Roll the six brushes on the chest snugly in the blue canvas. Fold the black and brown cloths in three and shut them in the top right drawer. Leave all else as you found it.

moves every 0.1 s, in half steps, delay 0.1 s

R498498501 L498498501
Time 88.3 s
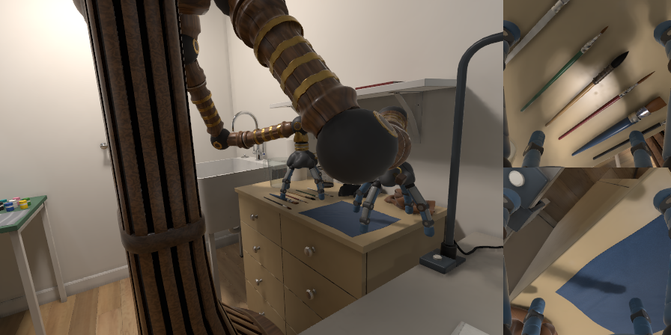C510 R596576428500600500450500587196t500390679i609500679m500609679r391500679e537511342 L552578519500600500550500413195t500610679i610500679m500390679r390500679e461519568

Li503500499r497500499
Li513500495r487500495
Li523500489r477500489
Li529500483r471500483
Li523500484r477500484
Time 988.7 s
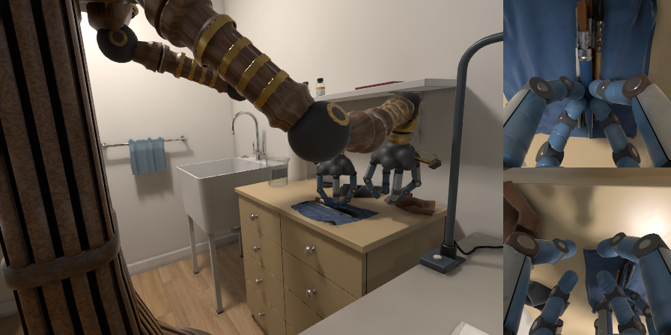C510 R607565448499597523404493526045t500468679i531500678m500532678r468500679e529506364 L573578473500600500530500595012t500517678i515497677m501486677r483502677e489464519

L496500501
hold
L498502501
L498502501
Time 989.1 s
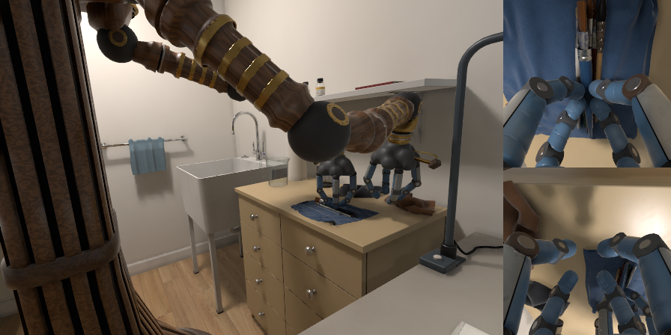C510 R607565448499597523404493526045t500468679i531500678m500532678r468500679e529506364 L573578473500600500530500595012t500517678i515497677m501486677r483502677e489465519

hold
hold
Lt500498499i497502499m499503498
Lt500499500i499501500m500501500r501500500
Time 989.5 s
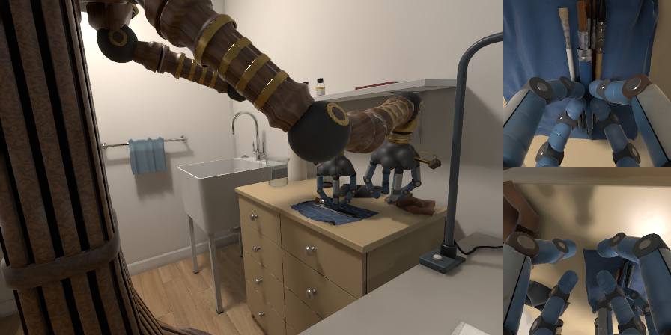C510 R607565448499597523404493526045t500468679i531500678m500532678r468500679e529506364 L573579473500600500530500595012t500517678i515497677m501486677r483502677e489465519

Lt500501500i501500500m500499500r499500500
Lt500502500i502500500m500498500r498500500
Lt500503500i503500500m500497500r497500500
Lt500503500i503500500m500497500r497500500
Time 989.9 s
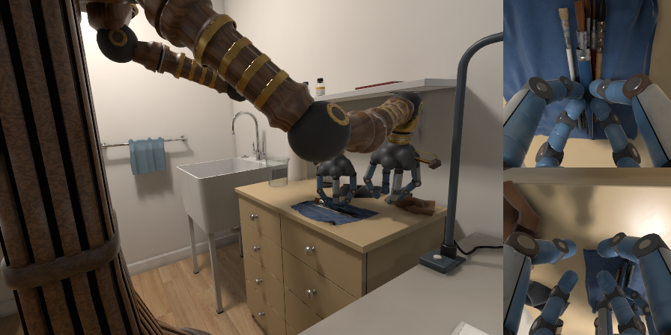C510 R607565448499597523404493526045t500468679i531500678m500532678r468500679e529506364 L573579473500600500530500595015t500519678i517497677m501484677r481502677e489465519

Lt500503500i503500500m500497500
Li503501500m500496500
Lt500502501i503502501m499495501r498499501
Li503502501r498498501
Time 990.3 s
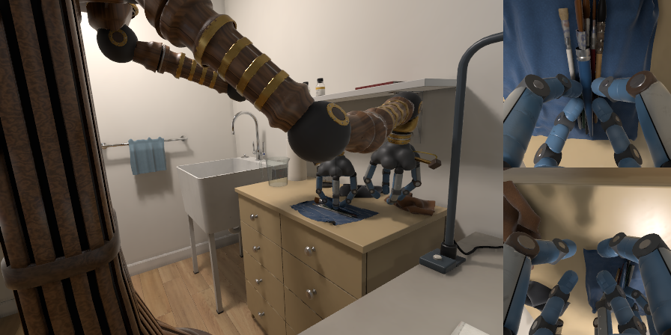C510 R607565448499597523404493526045t500468679i531500678m500532678r468500679e529506364 L573579473500600500530500595023t500522678i520498677m501480678r479502677e489465519

Li503502501m499497501r497498501
Lt500501500i502501501r498499501
hold
Rt500498500i503500500m500502500r498500500 Lt500504500i504500501m500496501r496500501
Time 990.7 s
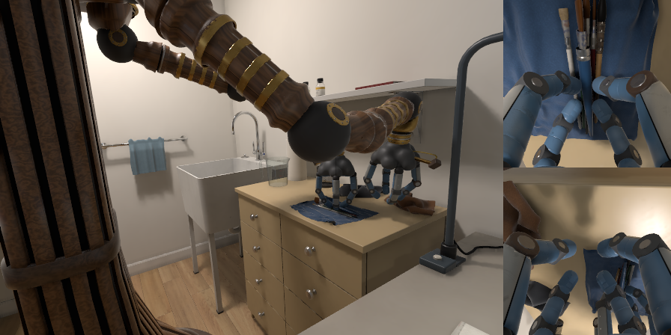C510 R607565448499597523404493526045t500468679i531500678m500532678r468500679e529506364 L573579473500600500530500595026t500523679i523499678m500477678r477501678e489465519

L496490501t500509500i509501500m500490500r491499500
L496482501t500509500i510501500m500490500r490499500
L498474499
L498470499t500503500
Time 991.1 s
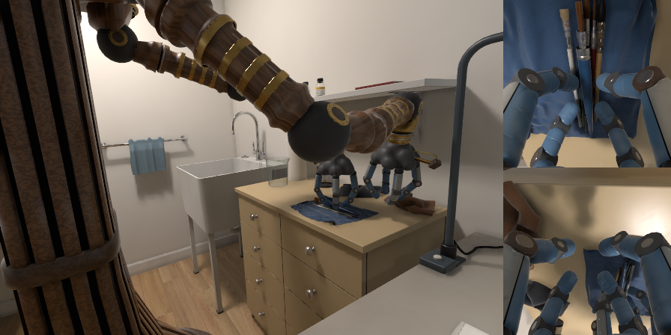C510 R607565448499597523404492526048t500466679i534500678m500534678r467500679e529506364 L573576473500600500530500595044t500532679i531500679m500469678r469500678e489463520

L498472501
R498498501 L496478505
R494500505 L495484517500498500500
R493500508498500499500 L493486529500496500500
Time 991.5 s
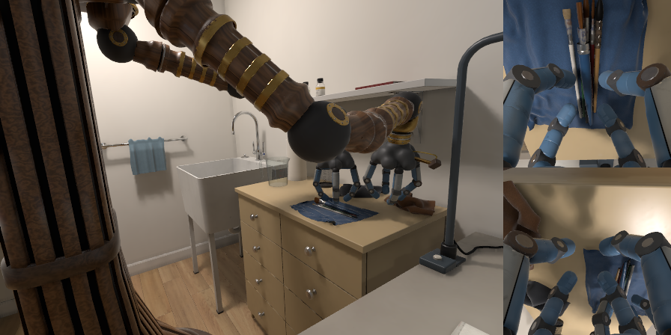C510 R607566449499597523404492526048t500466679i534500678m500534679r467500679e529506364 L573571474500600500530500596048t500534679i534500679m500467679r466500679e488461524

R490502512494500498500 L493486540
R487504515492500498500 L493488546500498500500e491492522
R486506519492500500500 L491490552e493492523
R486506519490498499500 L491492552499498502500e487498523
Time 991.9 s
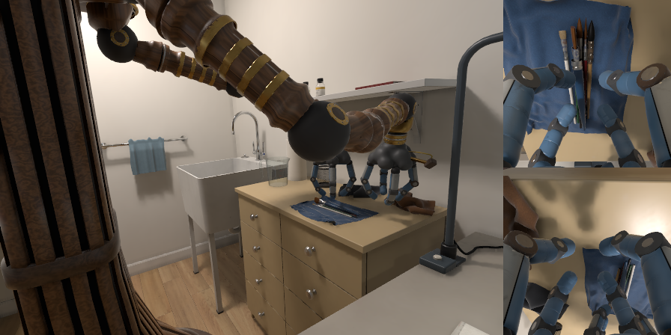C510 R605567451499598519404494527048t500466679i534500678m500534679r467500679e530505367 L572569482500600500528500596048t500534679i534500679m500467679r466500679e486459531

R487506517490498499500 L493496552499496502500e488502519
R486506519490500499500 L494498548
R484508520490500499500 L495498544
R484508520490500499500 L496500543
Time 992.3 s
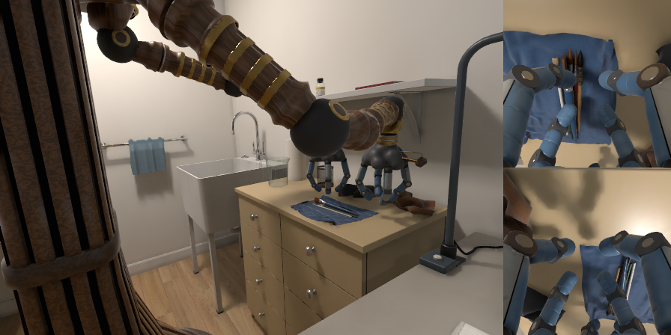C510 R603569455500599511404497526048t500466679i534500678m500534679r467500679e531504371 L571569493500600500526501596048t500534679i534500679m500467679r466500679e483459536

R484506518490500499500 L499506539
R486506519492500500500 L498508535
R487506517492500500500 L497508530
R489504516492498500500 L498508529
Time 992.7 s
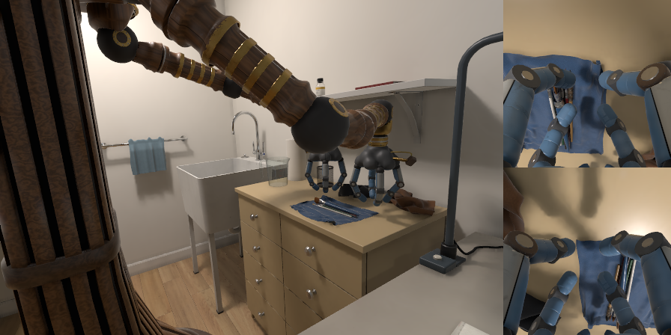C510 R600571459500600504404499527048t500466679i534500678m500534679r467500679e533503376 L571570502499600500526501596048t500534679i534500679m500467679r466500679e481460538

R490502512494498498500 L498506520501500498500
R491502508496500499500 L498502514
L498500508
hold
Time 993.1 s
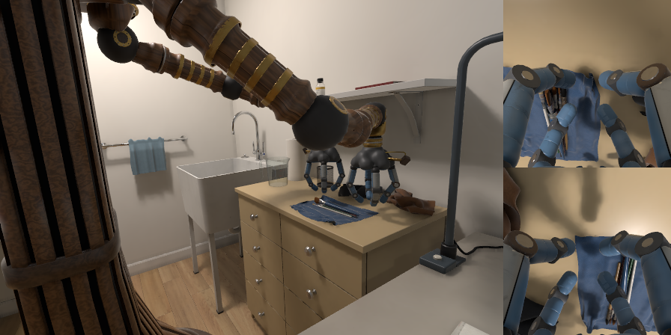C510 R599572461500600500403500526048t500466679i534500678m500534679r467500679e533502379 L571572506500600500526500596048t500534679i534500679m500467679r466500679e480461539

hold
hold
R496502501 L498502499
R496508501 L498508499e506504485
R498514501 L498514501e507508483
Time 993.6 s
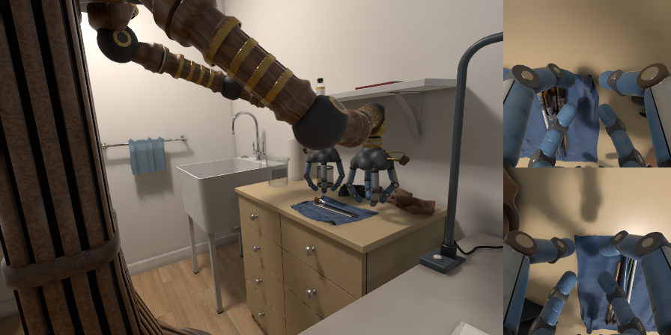C510 R599573461500600500403500526048t500466679i534500678m500534679r467500679e533502379 L571573506500600500526500597048t500534679i534500679m500467679r466500679e480461539

R498518499 L498516501e505512483
R498520499 L496520499
R498520499 L498520499
R496518501 L498520499
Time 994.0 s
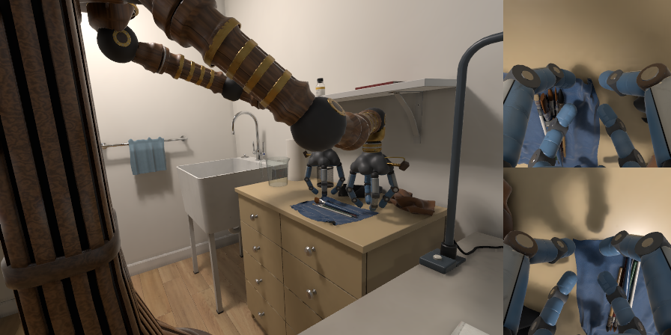C510 R599578461500600500403500526048t500466679i534500678m500534679r467500679e532503380 L572577506500600500526500596048t500534679i534500679m500467679r466500679e481464536

R496518501 L496520499
R498516499 L496516501
R498510499 L498510501
hold
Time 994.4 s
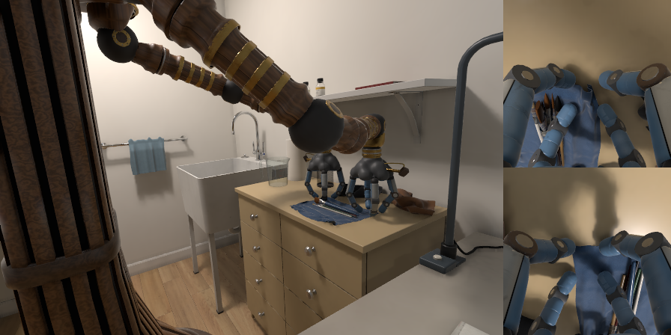C510 R599581461500600500403500526048t500466679i534500678m500534678r467500679e532504380 L572581506500600500526500597048t500534679i534500679m500467679r466500679e481466534

R496502501
hold
hold
Rt500505500i496500500m500496500r504500500 L496502501t500495500i495500500m500504500r505500500
R496504501
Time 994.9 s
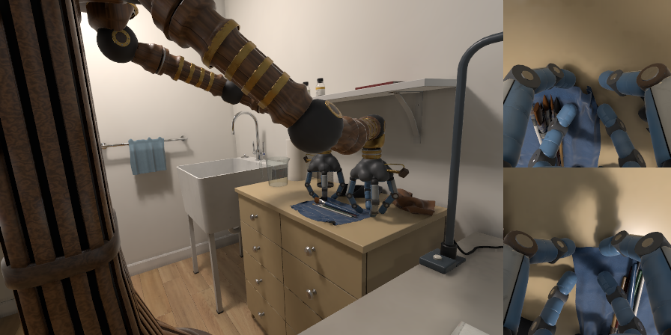C510 R599581461500600500403500526047t500467679i533500678m500533678r467500679e532504380 L572581506500600500526500596046t500533679i533500679m500467678r467500679e481466534

Rt500505500r505500500 L496502499m500504500
R494504500t500505500i496500500m500496500r505500500 L497502497t500495500i495500500m500504500r505500500
R493504502i496500500r505500500 L497502495i495500500m500504500r505500500
R491504502t500505500i496500500m500496500r505500500 L495502494t500496500m500504500r505500500
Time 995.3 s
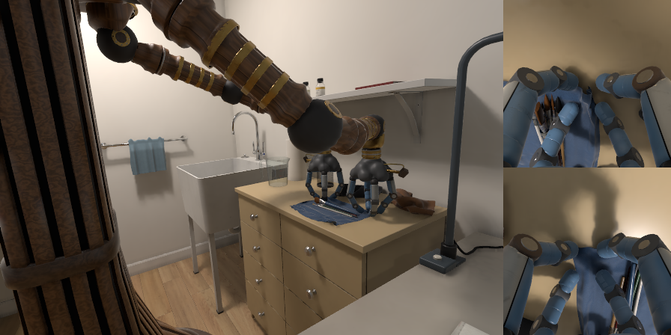C510 R599581461501600500403500526035t500474679i528500678m500528678r473500679e531504380 L572581505500600500526500597034t500526679i527501679m500472679r473500679e481466534

R491504502t500504500i496500500m500496500r505500500 Lt500495500i495499500m500504500r505500500
R491504502t500504500i496500500r505500500 L495502496i495499500m500504500r505500500
R491504502t500505500i496500500m500496500r505500500 Lt500495500m500504500r505500500
R491504502i496500500r505500500 L495502496t500495500i495500500m500504500r505500500
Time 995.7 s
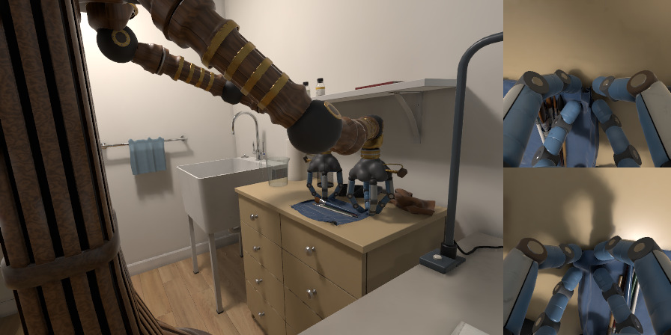C510 R598581461501600500403500526028t500478679i524500678m500525678r478500679e531504380 L572581504500600500526500597026t500522679i522500679m500476679r478500679e481466534

R491504502t500504500i496500500m500496500r504500500 L495502496t500495500i495500500m500504500r505500500
R491504502t500504500i496500500r505500500 L495502496t500495500i495500500m500504500r505500500
R491504502t500504500i496500500m500496500r504501500 L495502494t500495500i495500500m500505500r505500500
R491504502t500504500i496500500r504501500 Lt500495500i495500500r505500500
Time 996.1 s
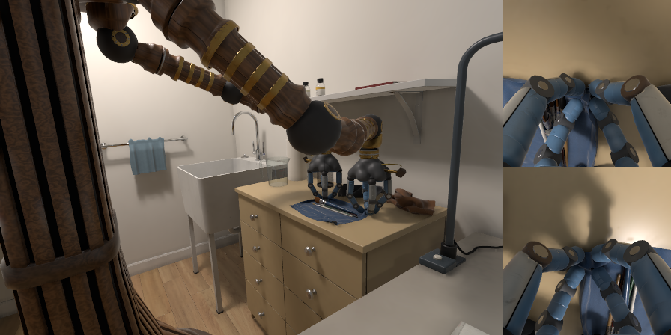C510 R597581462501600500403500526019t500483679i520500678m500521678r484499679e531505380 L571581504500600500526500597016t500516679i517500679m500480679r484500679e481466534

R491504502t500504500i496500500m500496500r504501500 L495504496t500495500i495499500m500505500r505500500
R491504502t500504500i496500500r504500500 L495504496t500495500i494500500m500505500r506499500
R492504500t500505500i496500500m500496500r505500500 Lt500494499i494500499m499506499r507499499
Rt500505500i495500500m500496500r505500500 Lt500492499i498500499m499507499r508499499
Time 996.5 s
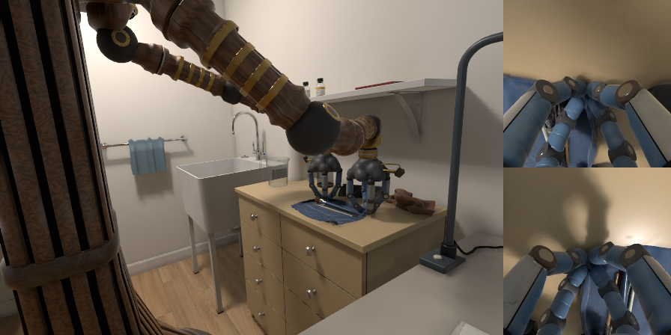C510 R596581462501600500403501526011t500487680i515500679m500517678r487500679e530505380 L571581503500600500526500597009t500512681i514500681m502483680r487501681e481466534

Rt500506499i495500500m500496500r501500499 Lt500491499m498508499r510499500
Rt500501499i494500499m500495500 Lt500490499m498503498r510498499
Ri492500499m500495500 Lt500490497i492501497m498508496r509498496
Ri497500498m500494499r502499499 Lt500487492i487501494m499513493r514499493
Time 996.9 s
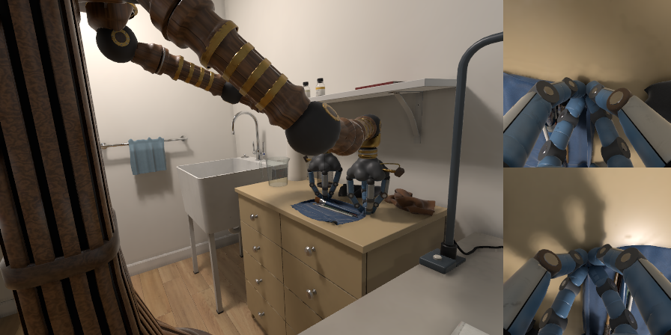C510 R596581462501600500403501526008t500487680i514500680m500514679r486501680e530505380 L572580503501600500526500597006t500510684i514499680m501484681r490500684e481466534

Rm500493499 Lt500485490i482502491m499517491r519500490
Rt500504498i496500498m500497499 Li483502491m499518491r520500490
Rt500507497i490500496m500493496r507501496 Lt500484491
Rt500510495i485501493m500490493r512501493
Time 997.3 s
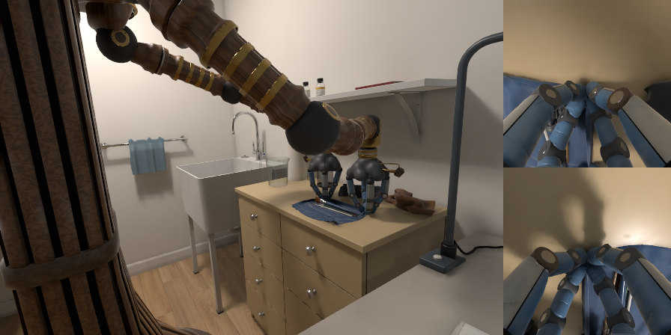C510 R596581462500600500403500526006t500486680i514500680m500512680r486499680e531505380 L572580503501600500526500597005t500511682i510498679m501486681r490501683e481466534

Rt500512494i483500491m500486492r514501492
Ri483500491
Rr514500492
L494510498
R496504501 L492508498
R496500501502500499500 L492504498500500500500
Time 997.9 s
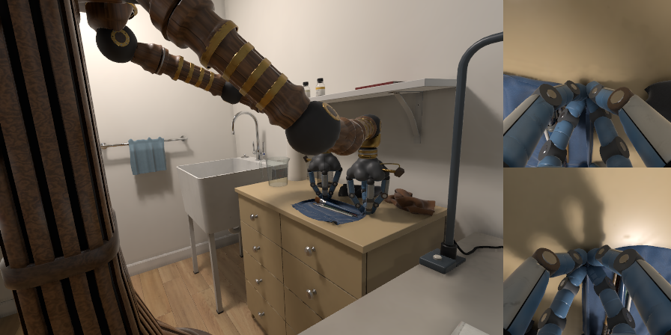C510 R596581461500600500403500526006t500487680i513500680m500512680r487500680e531505380 L572580503501600500526500597005t500511682i510498679m501486681r490501683e481466534

R494494500503500497500 L492500498502500499500
R494490500504500495500 L492494498503500497500
R494484498504500493500 L492488498504500495500r520499489e500488506
R492482498504500493500t500511494 L492484498504500493500
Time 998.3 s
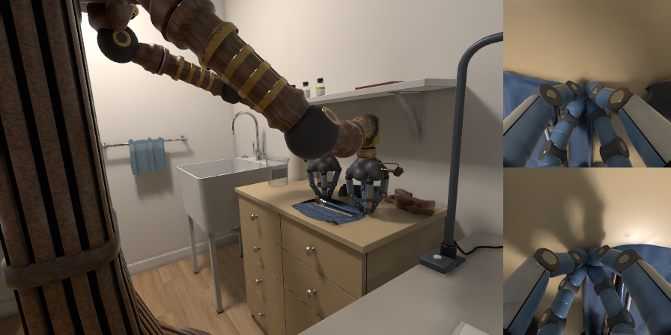C510 R596579462504600502403503526006t500487680i513500680m500512680r487500680e528507377 L571579503504600502526497597005t500511682i510498679m501486681r490501683e480464537

R491486495505500491500 L492482498504500493500
R490488497505500491500 L492486498505500491500
R491486495505500489500 L492486498505500489500
R488488497505500489500e487512480 L490486497505500489500
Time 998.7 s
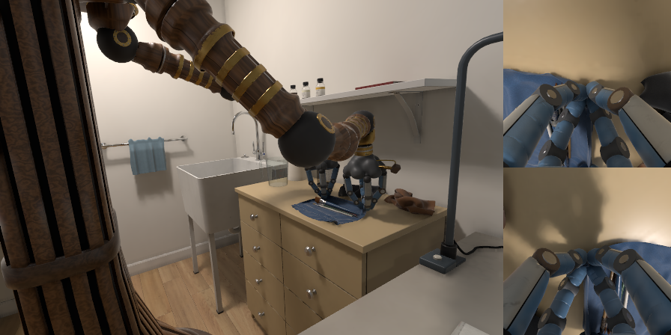C510 R594576461512599507404510526006t500487680i513500680m500512680r487500680e524511372 L570576502512599506525491596005t500511682i510498679m501486681r490501683e478461541

R489490495505500491500 L488488497505500491500
R489490495505500491500 L489490495505500491500
R490492497504500493500 L490492497504500493500
R492494498 L492494498
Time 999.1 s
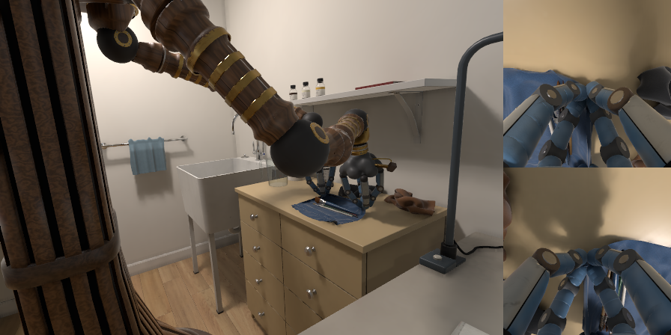C510 R593574460518598510405514527006t500487680i513500680m500512680r487500680e520514368 L568574501517598510525486596005t500511682i509498679m501486681r490501683e477459545

R496496499501500498500 L496496499501500498500
hold
hold
hold
hold
